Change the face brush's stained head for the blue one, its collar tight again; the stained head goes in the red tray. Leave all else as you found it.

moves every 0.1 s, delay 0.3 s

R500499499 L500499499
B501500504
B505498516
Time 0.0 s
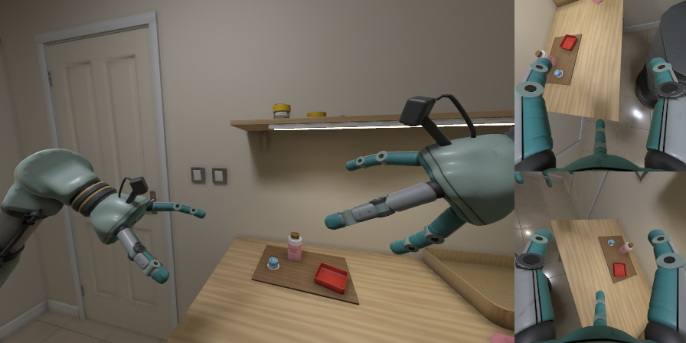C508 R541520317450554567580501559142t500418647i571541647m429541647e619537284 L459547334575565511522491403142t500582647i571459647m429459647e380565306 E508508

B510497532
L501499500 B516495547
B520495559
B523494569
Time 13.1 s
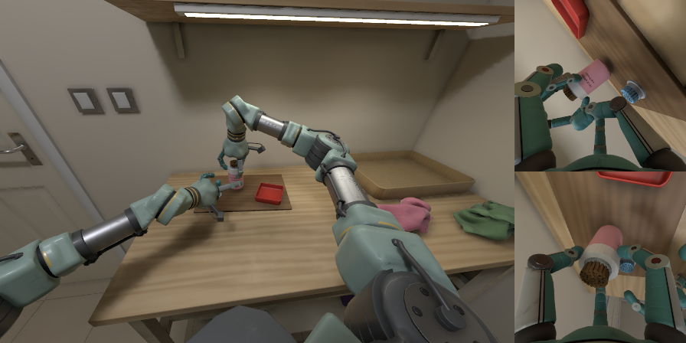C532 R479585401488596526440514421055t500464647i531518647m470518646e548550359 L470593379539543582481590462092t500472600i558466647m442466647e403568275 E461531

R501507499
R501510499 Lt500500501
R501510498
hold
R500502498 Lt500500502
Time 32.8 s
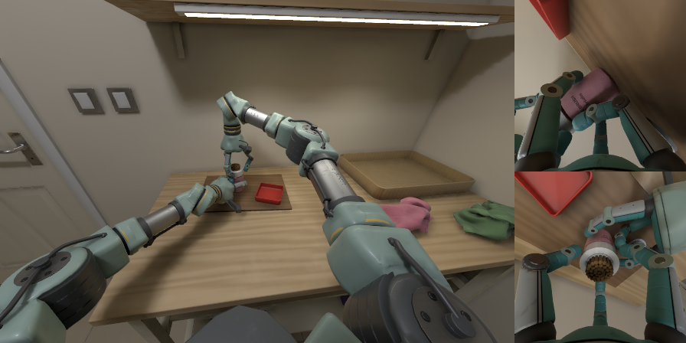C531 R479587402500600500400500493064t500460646i535520646m466520646e533543359 L478605398533542584484591461055t500472600i534482653m465482653e425571287 E461531

hold
Rt500503500i497498500m503498500
Rt500504500i496498500m504498500
Rm504498500
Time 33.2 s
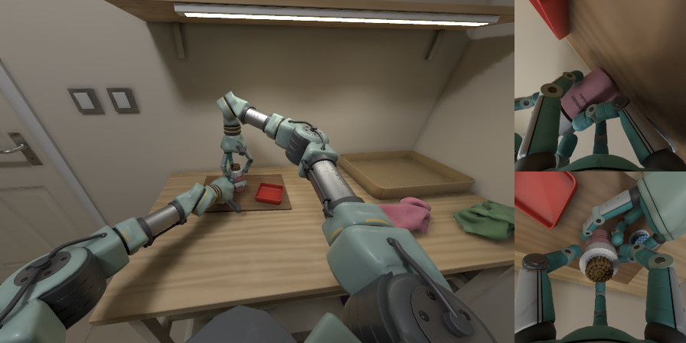C531 R479587402500600500400500508064t500460646i535520646m466520646e533544359 L478605398533542584484591461055t500472600i534482653m465482653e425571287 E461531

Rt500504500i496498500m504498500
Rt500500501i499500500m501499500
Rt500511497i486492495m515491495
Rt500523492i472484487m529483487
Rt500530487i466480480m536479479
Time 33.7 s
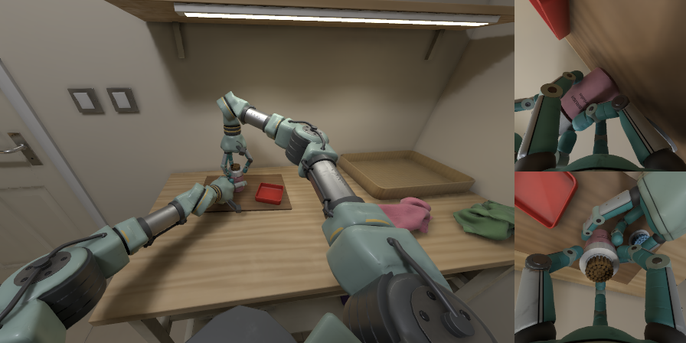C531 R479587402500600500400500508056t500464646i531518646m468519647e533544359 L478605398533542584484591461055t500472600i534482653m465482653e425571287 E461531

R500498498500496500500t500527489i469482483m533480482
R500498498500477500500t500525490i471484485m531481484
R500497498500455500500t500523492i473485487m529482486
R500497498500438500500t500522492i474485488m528483487
R500498498500431500500i475485488m527483487
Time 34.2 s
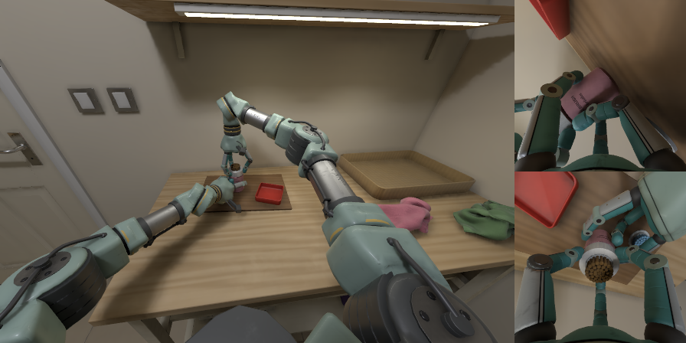C532 R479587402500600500400500506052t500466646i528516645m470518646e533544359 L478605398533542584484591461055t500472600i534482653m465482653e425571286 E461531

R500498498500430500500t500521492
R500498498500429501500i476486489m526484488
R500497498500429501500
R500497499500429500500
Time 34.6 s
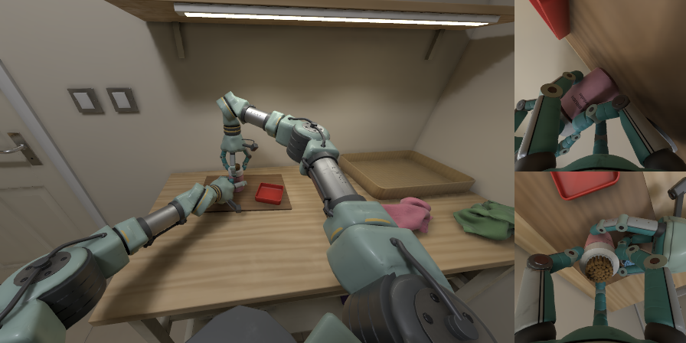C532 R479587402500600500418500442052t500465646i528516645m470518646e533541359 L478605398533542584484591461055t500472600i534482653m465482653e425571286 E461531

R499497498500429500500
R499497498500428500500
R499498498500428500500
R500498498500429500500m526483487
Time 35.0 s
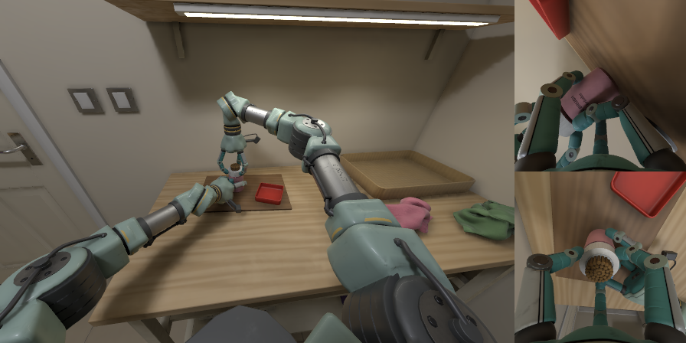C532 R479587402500600500485500401052t500465646i528516645m470518646e533538358 L477605398533542584484591461055t500472600i534482653m465482653e425571286 E461531

R500498498500429500500
R500498498500429501500
R499498497500428501500
R500498497500429500500
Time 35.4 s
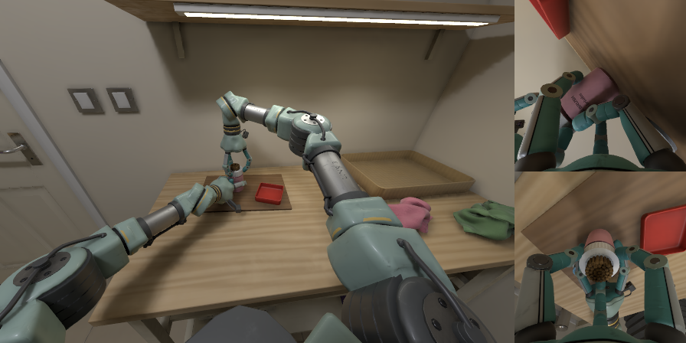C532 R479587402501600500562500422052t500465646i528516645m470518646e533536358 L477605398533542584484591461055t500472600i534482653m465482653e425571286 E461531

R500498497500429500500e496500500
R500498497499429500500
R500498497499429500500
R500498497499429500500
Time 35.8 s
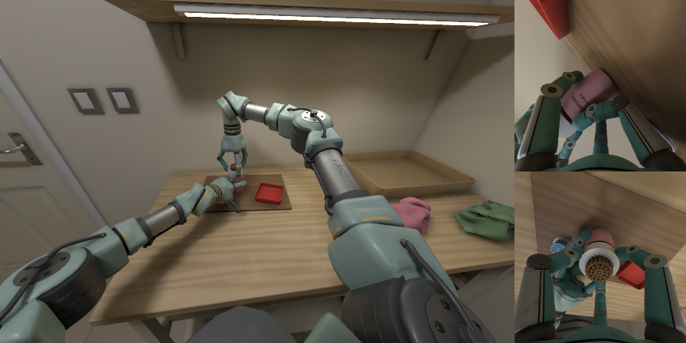C532 R479587402500600501600500491052t500465646i528516645m470518646e533534357 L477605398533542584484591461055t500472600i534482653m465482653e425571286 E461531

R500498497500429500500
R500498497500428500500
R500498497500428500500
R500498497499432500500
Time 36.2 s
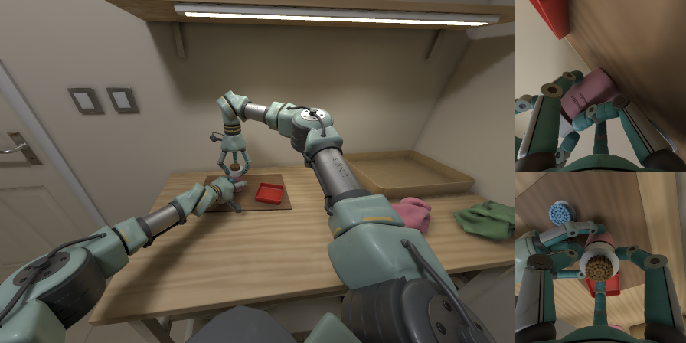C532 R479586402500600500575500566052t500465646i528516645m470518646e533533357 L478605398533542584484591461055t500472600i534482653m465482653e425571286 E461531

R500497497499451500500
R500496498
R500495498
R501495497m526482487
